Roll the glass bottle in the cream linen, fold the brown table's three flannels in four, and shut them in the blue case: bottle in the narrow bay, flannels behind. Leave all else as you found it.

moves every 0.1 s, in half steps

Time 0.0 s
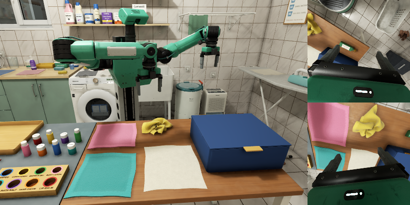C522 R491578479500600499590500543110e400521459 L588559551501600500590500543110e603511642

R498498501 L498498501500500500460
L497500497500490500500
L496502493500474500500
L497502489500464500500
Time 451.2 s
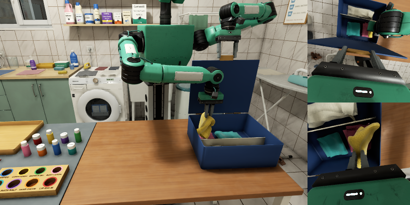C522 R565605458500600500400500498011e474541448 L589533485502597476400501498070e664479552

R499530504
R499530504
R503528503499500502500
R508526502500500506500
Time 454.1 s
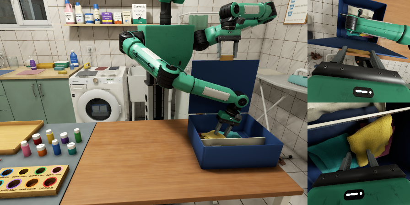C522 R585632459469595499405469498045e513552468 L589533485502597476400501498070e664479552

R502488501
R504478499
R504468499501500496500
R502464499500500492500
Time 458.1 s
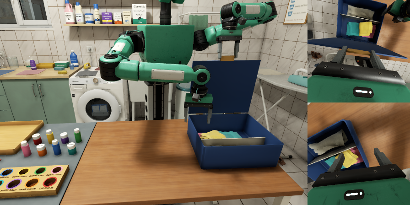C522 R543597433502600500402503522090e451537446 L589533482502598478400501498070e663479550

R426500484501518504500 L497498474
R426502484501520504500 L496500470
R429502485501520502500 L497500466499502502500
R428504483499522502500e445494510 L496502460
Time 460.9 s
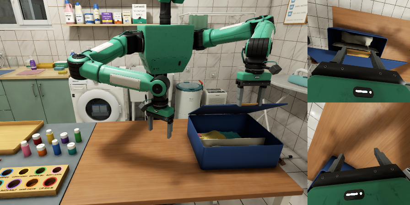C522 R502605422500600500422500563090e415537456 L589569417501600491400500498070e636498503

L500544475500500500500e476532475
L500546477502500501500e474536474
L501546480
L501548482500500500500
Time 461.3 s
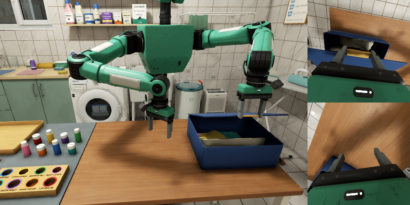C522 R501605422500600500422500563090e415537456 L589580411500600493400500498070e631505498

L500548484500500500500
L500548484502500501500
L502548486
L501550488500500500500
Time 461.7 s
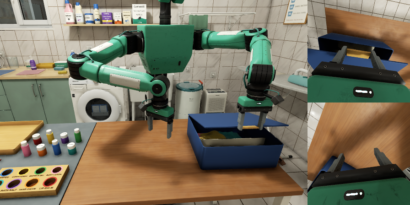C522 R501605422500600500422500563090e415537456 L589591407500600495400500498070e626513494

L501550490500500500500
L502546494
L501542496500500500500
L501536498502500501500
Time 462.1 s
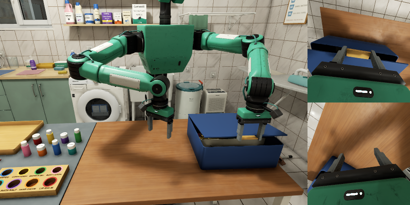C522 R501605422500600500422500563090e415537456 L589601405500600497400500498070e622520492

L500530500
L502524501
L501518502
hold
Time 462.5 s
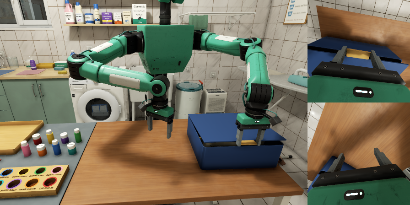C522 R501605422500600500422500563090e415537456 L589606404500600497400500498070e620524491

hold
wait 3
R503496505
hold
R503498505
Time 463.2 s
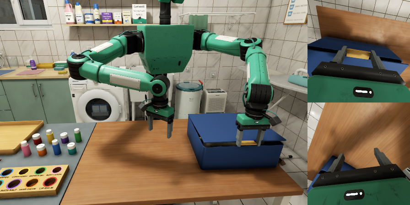C522 R502604422500600500422500563090e415537456 L589606404500600497400500498070e620524491

L501498504500500500500
R501498502
hold
L501500502
L501506502
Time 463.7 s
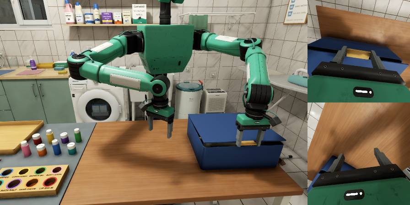C522 R502605422500600500422500563090e416537456 L589607404500600498400500498070e620524491

L501508502
L501510502
L501510502
L501510502
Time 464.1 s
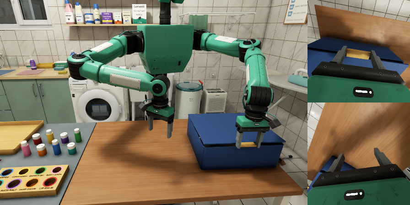C522 R502604422500600500422500563090e416537456 L589609404500600498400500498070e619526490

L501512502
L501514502
L501514502
L501516502
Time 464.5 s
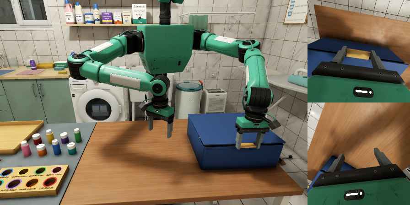C522 R502604423500600500422500563090e416537456 L589610404500600498400500498070e618527490

L501518502
L501516502
L501516502
L501514502
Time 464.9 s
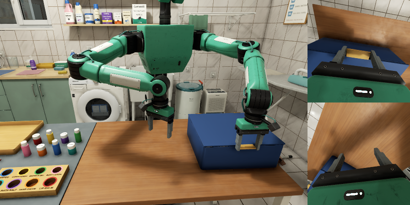C522 R502604423500600500422500563090e416537456 L589612404500600498400500498070e618528490

L501514502
L501514502
L501496502500500500500
hold
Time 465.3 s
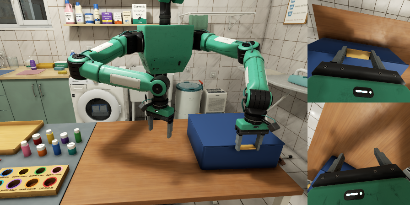C522 R502605422500600500422500563090e416537456 L589612404500600498400500498070e618528490

hold
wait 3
L501496502498500499500
hold
L501494502
